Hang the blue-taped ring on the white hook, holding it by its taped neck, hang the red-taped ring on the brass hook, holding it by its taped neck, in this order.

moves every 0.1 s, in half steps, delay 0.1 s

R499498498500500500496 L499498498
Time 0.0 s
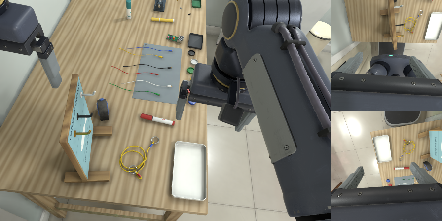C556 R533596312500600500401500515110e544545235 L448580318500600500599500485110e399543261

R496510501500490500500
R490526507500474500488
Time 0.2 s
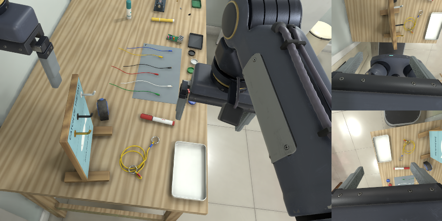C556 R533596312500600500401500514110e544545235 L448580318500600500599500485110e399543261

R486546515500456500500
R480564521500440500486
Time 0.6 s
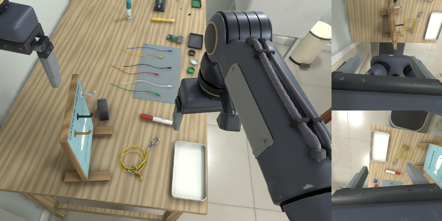C556 R530608316500600500403500477089e544545238 L448580318500600500599500485110e399543261

R478574525501428502500
R477576523501428502492 L499500496
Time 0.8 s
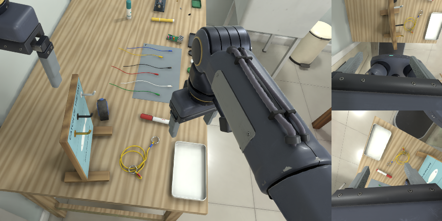C556 R528617319500600499413500451081e544546243 L448580318500600500599500485110e399543261

R475576524502426499500
R475576527502426499492
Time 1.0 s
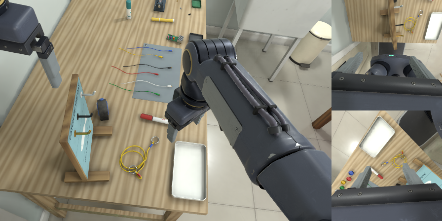C556 R525625322500600499429499430073e544547247 L448580318500600500599500485110e399543261

R478576527501426502500
R476576526501426502491
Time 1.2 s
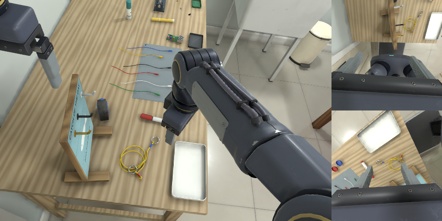C556 R523633325500600499451500413065e544548253 L448580318500600500599500485110e399543261

R478578525500426500500
R478574525502430499492
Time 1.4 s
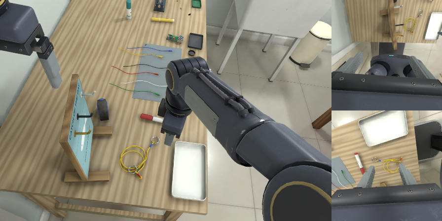C556 R520642328500600499478499403056e545550260 L448580318500600500599500485110e399543261

R478574525503430501500
R476574526501428502492
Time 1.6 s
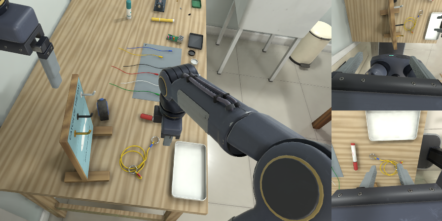C556 R518651331500600499503499400048e545553267 L448580318500600500599500485110e399543261

R476578526500426500500
R476576526500428500492
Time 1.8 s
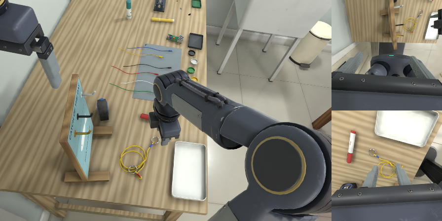C556 R515659334500600499532499405040e546558274 L448580318500600500599500485110e399543261

R476574526503428501500
R478574525503428501496
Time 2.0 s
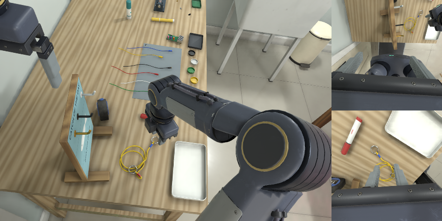C556 R513668337500600499556499417032e546563281 L448580318500600500599500485110e399543261

R483562521501440502500
R487548516500454500500
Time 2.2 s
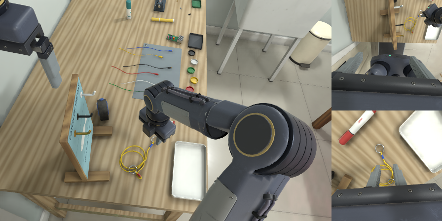C556 R511676340500600500576500435028e547568288 L448580318500600500599500485110e399543261

R491528508502472499500
R494510502
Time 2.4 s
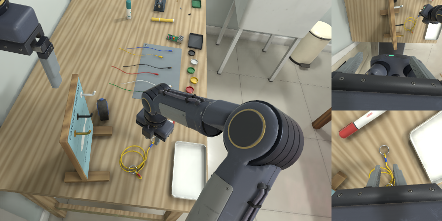C556 R510680342500600499584499447028e547573292 L448580318500600500599500485110e399543261

R499500498501498502500
R501498497
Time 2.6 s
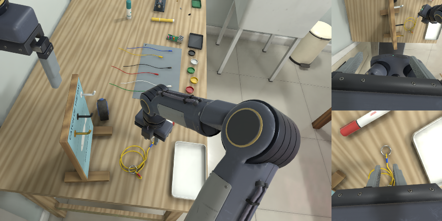C556 R509681342500600500586500449028e546574293 L448580318500600500599500485110e399543261

R501498497500500500500
R499510498
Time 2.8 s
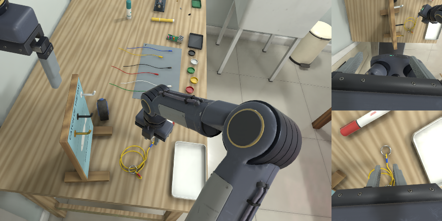C556 R509681342500600500586500449028e547574293 L448580318500600500599500485110e399543261

R501528497
R501542497500498500500
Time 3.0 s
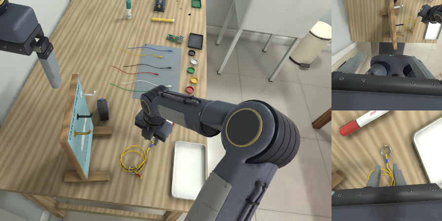C556 R509683342500600500586500449028e547575293 L448580318500600500599500485110e399543261

R501546497
R501542497
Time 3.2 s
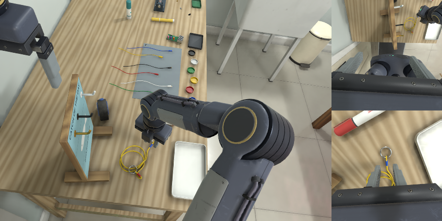C556 R509688342500600500586500450028e546577295 L448580318500600500599500485110e399543261

R501530497
R501518497
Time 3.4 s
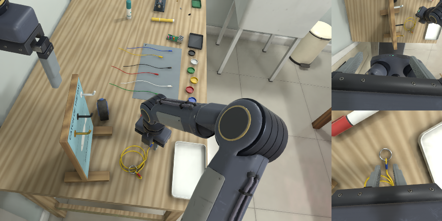C556 R509692342500600500586500450028e546580297 L448580318500600500599500485110e399543261

R501508497
hold
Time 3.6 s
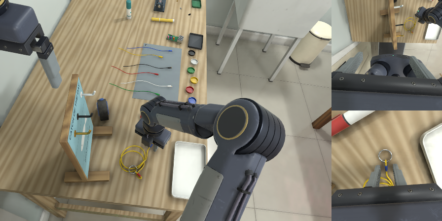C556 R509694342500600500586500450028e546581298 L448580318500600500599500485110e399543261

R500498500500500500472
hold
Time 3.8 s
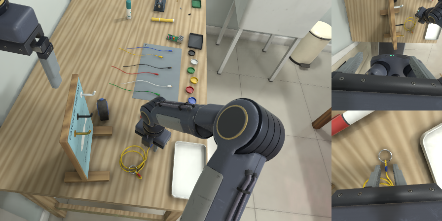C556 R509694342500600500586500450028e546581299 L448580318500600500599500485110e399543261

hold
hold
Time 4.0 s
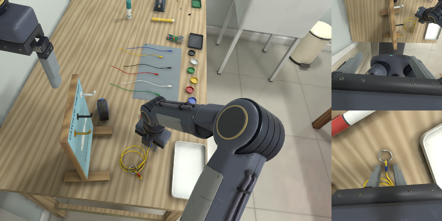C556 R509694342500600500586500450028e546581299 L448580318500600500599500485110e399543261

hold
hold
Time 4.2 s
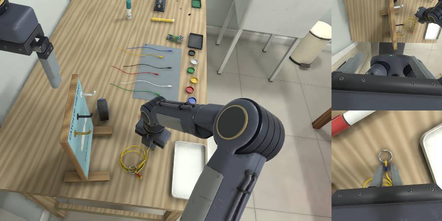C556 R509694342500600500586500450010e546581299 L448580318500600500599500485110e399543261

hold
hold
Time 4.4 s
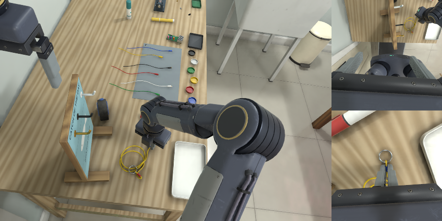C556 R509694342500600500586500450004e546581299 L448580318500600500599500485110e399543261

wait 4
R501498497
hold
hold
R499496498502502499500
R499486498503514498500
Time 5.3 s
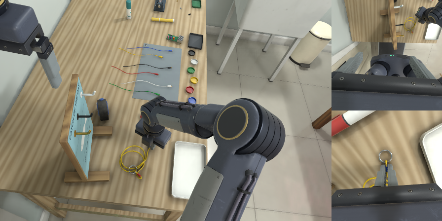C556 R509694342500600500586500449004e546581298 L448580318500600500599500485110e399543261

R499472498505530497500
R500456500508548494500
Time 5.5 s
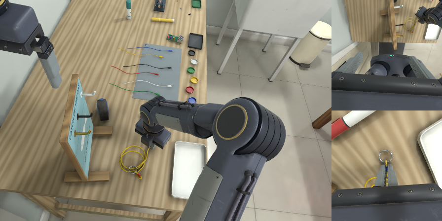C556 R509692342501600501582500443004e545580298 L448580318500600500599500485110e399543261

R503446501510560490500
R501446502508564487500
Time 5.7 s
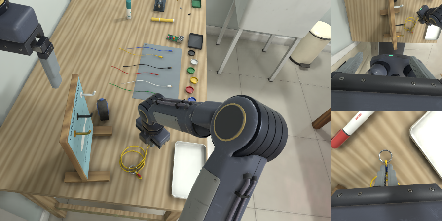C556 R510687342504600504569500428004e542575296 L448580318500600500599500485110e399543261

R498450501506566488500
R496456501505568487500
